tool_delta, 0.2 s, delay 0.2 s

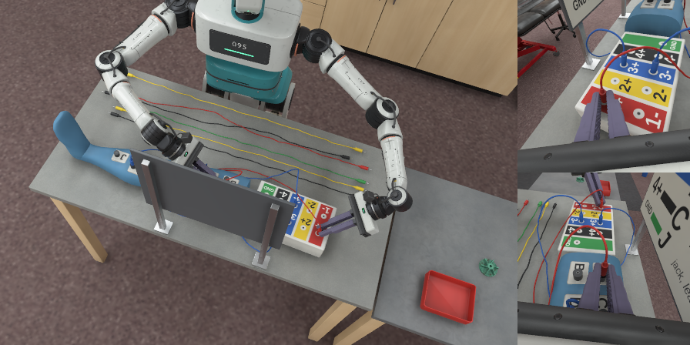R -23 1294 663, 73 59 -34, -42 -1 -91, 11. L 309 1353 551, -78 60 -16, -19 1 98, 11. Base. Camera 1449, 7 87 48, 100 -8 0

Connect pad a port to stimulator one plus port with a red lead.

R499501501501498501489 L500500501499499499489 B500500500
